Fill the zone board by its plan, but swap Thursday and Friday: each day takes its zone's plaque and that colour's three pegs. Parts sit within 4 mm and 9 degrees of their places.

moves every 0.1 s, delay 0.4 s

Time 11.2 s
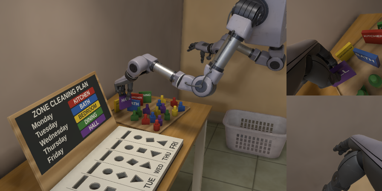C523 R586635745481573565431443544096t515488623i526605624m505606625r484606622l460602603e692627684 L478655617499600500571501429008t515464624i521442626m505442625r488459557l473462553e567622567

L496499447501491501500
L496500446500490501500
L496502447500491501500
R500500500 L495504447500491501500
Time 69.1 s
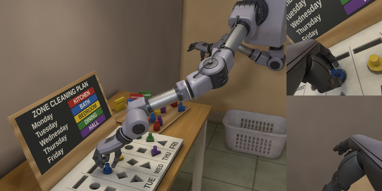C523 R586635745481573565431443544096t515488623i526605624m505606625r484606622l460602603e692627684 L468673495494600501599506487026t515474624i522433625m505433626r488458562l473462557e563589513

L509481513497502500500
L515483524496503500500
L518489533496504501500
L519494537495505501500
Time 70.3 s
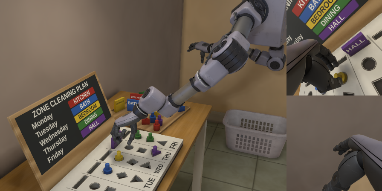C523 R586635745481573565431443544096t515488623i526605624m505606625r484606622l460602603e692627684 L483663524491598483596504471026t515474624i522433625m505433625r489460566l473462559e572570499

L509500556492508503500
L507501556492507503500
L504501557492507503500
L501501556493506502500
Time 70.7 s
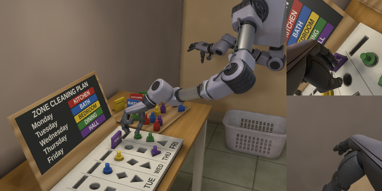C523 R586635745481573565431443544096t515488623i526605624m505606625r484606622l460602603e692627684 L490663546484594471591503459026t515474624i522433625m505433625r489460566l473462559e583590504

L498500555494505502500
L495501556495505503500
L493501556496504503500
L490501555497504502500
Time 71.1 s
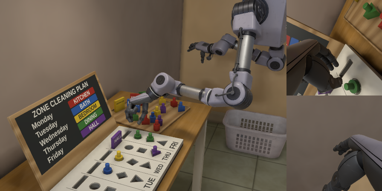C523 R586635745481573565431443544096t515488623i526605624m505606625r484606622l460602603e692627684 L492663569477590463587502450026t515474624i522433625m505433625r489460566l473462559e592618529

L487501553497503501500
L484501552497503501500
L481500552498502502500
L479500551498502502500
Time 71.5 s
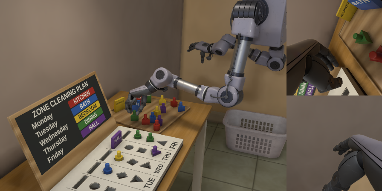C523 R586635745481573565431443544096t515488623i526605624m505606625r484606622l460602603e692627684 L489663592471586458583501445026t515474624i522433625m505433625r489460566l473462559e594630560

L478500550498502502500
L476500549499502501500
L476500545
L477500539500501501500
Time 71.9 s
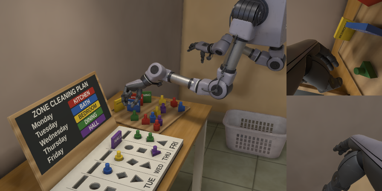C523 R586635745481573565431443544096t515488623i526605624m505606625r484606622l460602603e692627684 L482663614468584456581500442026t515474624i522433625m505433625r489460566l473462559e589630584

L481501530499501501500
L488503519
L493504511
L497503504
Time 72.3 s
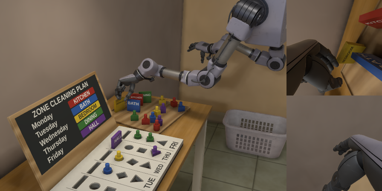C523 R586635745481573565431443544096t515488623i526605624m505606625r484606622l460602603e692627684 L472663634466582455580500440026t515474624i522433625m505433625r489460566l473462559e579623601

hold
hold
hold
L500500500
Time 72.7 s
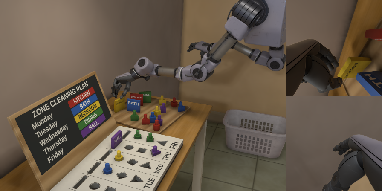C523 R586635745481573565431443544096t515488623i526605624m505606625r484606622l460602603e692627684 L467664642465582454580500440026t515474624i522433625m505433625r489460566l473462559e571617609

hold
L500505500
L500510500501501500500
L499514500
L499515500i500501500m500502500
L499513500t500496500i500504500m500505500
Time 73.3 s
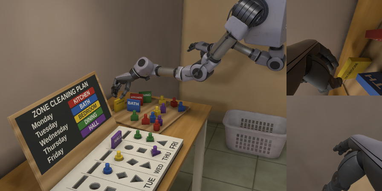C523 R586635745481573565431443544096t515488623i526605624m505606625r484606622l460602603e692627684 L467664642465582454580500439026t515474624i522433625m505433625r489460566l473462559e571617609

L500510500i500504500m500505500
L501507500t500496500i500505500m500506500
L500504500t500496500i500505500m500506500
Li500505500m500506500
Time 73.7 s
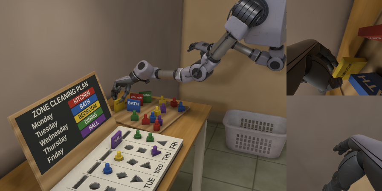C523 R586635745481573565431443544096t515488623i526605624m505606625r484606622l460602603e692627684 L467669642465582455579500439026t515474624i522433625m505433626r489460566l473462559e570617608

L500500500t500496500i500505500m500506500
Lt500501500i500505500m500501499
Li500505500m500500499
Lt501496499i500501499m500503498
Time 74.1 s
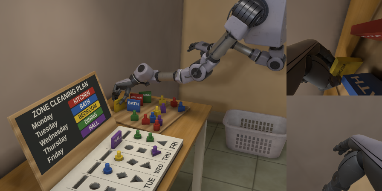C523 R586635745481573565431443544096t515488623i526605624m505606625r484606622l460602603e692627684 L467673642465582455579500439015t515469624i522438625m505440626r489460566l473462559e570616608

Lt502486497i500504498m500507498r500500498l500500498
Lt502479493i499507497m500510496r500500497
L500494500t502479493i499509497m500510496l500500497
L500487500i499510496m500511495r500500497
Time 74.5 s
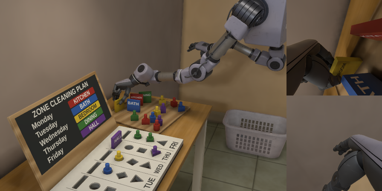C523 R586635745481573565431443544096t515488623i526605624m505606625r484606622l460602603e692627684 L467673642465582455579500439011t515470625i521443626m505443625r489460566l473462559e570616608

L500474498r500500497l500500498
L502462495l500500498
L504457486500499500500r500500497l500500498
L507459475
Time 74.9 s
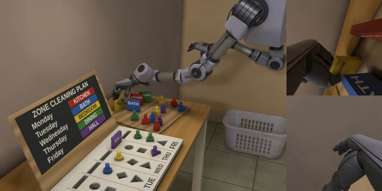C523 R586635745481573565431443544096t515488623i526605624m505606625r484606622l460602603e692627684 L467672642465582455579500439008t515466624i521443625m505444625r489460563l473462557e570617608

L510472462499498500500r500499497l500499498
L512486452499498500500
L511497448499498500500
L510499446499498500500r500499499l500499498
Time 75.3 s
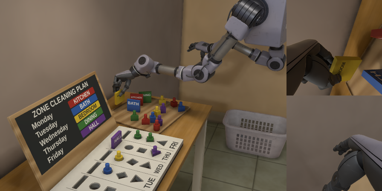C523 R586635745481573565431443544096t515488623i526605624m505606625r484606622l460602603e692627684 L468658639465582456579501439007t515467624i521443625m505445625r489459560l473462555e573619607

L508500445500497500500
L506500446500497499500
L504500446499497499500
L503499445499497500500
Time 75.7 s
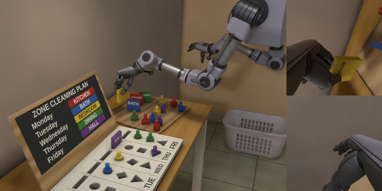C523 R586635745481573565431443544096t515488623i526605624m505606625r484606622l460602603e692627684 L472651621466582454581501441007t515467624i521444625m505445625r488459557l473461553e578625595

L501500445500496500500
L499500445500496500500
L496500445500496500500
L495499446500497500500
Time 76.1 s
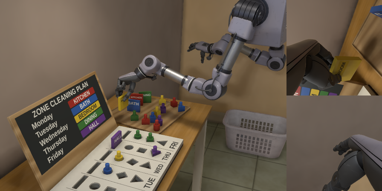C523 R586635745481573565431443544096t515488623i526605624m505606625r484606622l460602603e692627684 L475651598468582453583500444007t515467624i521444625m505445625r488458556l472461551e581628574

L493500446500497500500
L491499446499497500500
L489499445499497500500
L488500447500498500500
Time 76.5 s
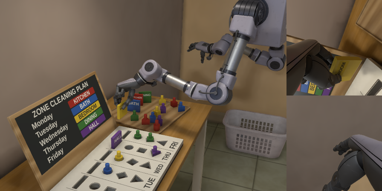C523 R586635745481574565431443544096t515488623i526605624m505606625r484606622l460602603e692627684 L475651575470582451585500448007t515467624i521444625m505445625r488458556l472461551e580624548

L486500447500498500500
L484499449500498500500
L484499454500498500500
L486500460t501480493i499509497m500511494r500499499l500499500
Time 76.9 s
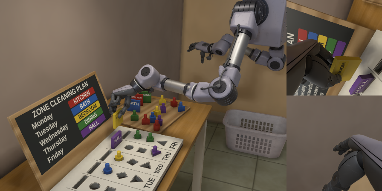C523 R586635745481573565431443544096t515488623i526605624m505606625r484606622l460602603e692627684 L472650552472582450588500452007t515467624i521444625m505445625r488458556l472461551e577610525

L489507470500499500500
L492515479
L496526490
L499532496
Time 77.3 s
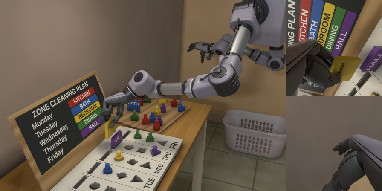C523 R586635745481573565431443544096t515488623i526605624m505606625r484606622l460602603e692627684 L465650531474582449589500454007t515467624i521444625m505445625r488458556l472461551e572595512

L500528499
L500520500
L499510500
hold
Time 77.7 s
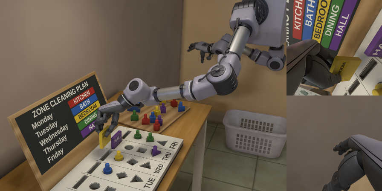C523 R586635745481573565431443544096t515488623i526605624m505606625r484606622l460602603e692627684 L462656521475582449589500455007t515467624i521443625m505445625r488457555l472460551e571596514

hold
hold
L501500499
L501502498501502500500
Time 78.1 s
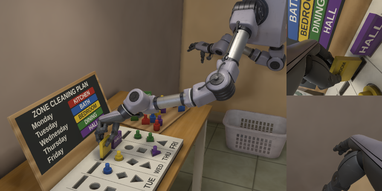C523 R586635745481573565431443544096t515488623i526605624m505606625r484606622l460602603e692627684 L462666521474582449589500455007t515467624i521443625m505445625r488457555l472460551e572604520

L501504497501504500500
L500505498
L500505500500501499500
L500505501
L500504500
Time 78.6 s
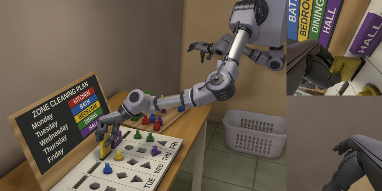C523 R586635745481573565431443544096t515488623i526605624m505606625r484606622l460602603e692627684 L462666521474582449589500454007t515467624i521443625m505445625r488457555l472460551e572603520

L500505499
L500505500
L500505500
L500505500t500486496i500506498m500508496
